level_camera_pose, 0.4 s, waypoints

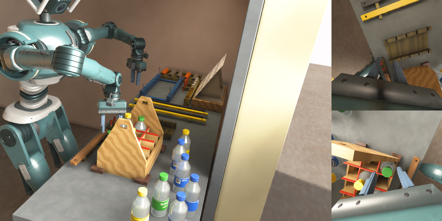R -156 592 1114, 5 98 -17, -96 0 -28, 56. L -105 533 1580, 0 100 0, 72 0 -70, 32. Base. Camera 1539, 5 40 92, 99 -12 0
R461648528505598483404500472056 L474633645500600500572500430032 B500500500

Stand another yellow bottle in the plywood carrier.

R464627522506598483407499463056
